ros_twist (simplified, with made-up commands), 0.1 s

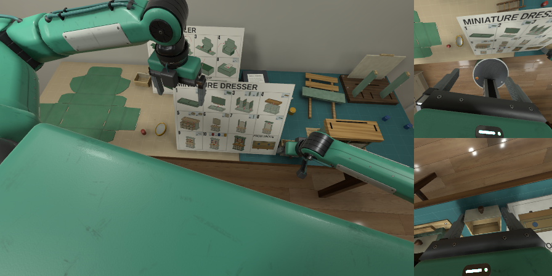R 526 -210 20, 31 7 -95, -21 98 0, 85. L 423 200 342, 0 0 -100, 0 -100 0, 110. Base. Camera 116 20 751, 44 15 -89, 32 -95 0

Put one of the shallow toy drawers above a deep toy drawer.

right_twist: {linear: {x: 0.000, y: 0.001, z: 0.000}, angular: {x: -0.08, y: -0.01, z: 0.00}}
right_gripper: {position: 0.045}
left_twist: {linear: {x: 0.000, y: 0.000, z: 0.000}, angular: {x: 0.00, y: 0.00, z: 0.00}}
left_gripper: {position: 0.110}
cmd_vel: {linear: {x: 0.000, y: 0.000}, angular: {z: 0.00}}
